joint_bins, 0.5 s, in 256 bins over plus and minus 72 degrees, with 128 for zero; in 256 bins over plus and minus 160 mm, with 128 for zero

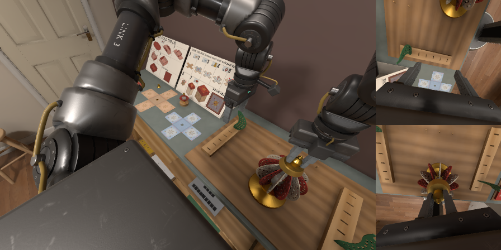R joints 121 1 -107 98 -69 28 -8, 470 -5 234, 0 0 -100, 29 -96 0, 24. L joints 129 27 -123 110 -67 28 -104, 499 224 243, 0 0 -100, -100 4 0, 82. Torso joints 758. Base. Camera 106 58 594, 48 50 -72, 72 -69 0

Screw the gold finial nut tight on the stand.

128 128 128 128 128 128 232 29 128 128 128 128 128 128 128 191 129 128 128 128
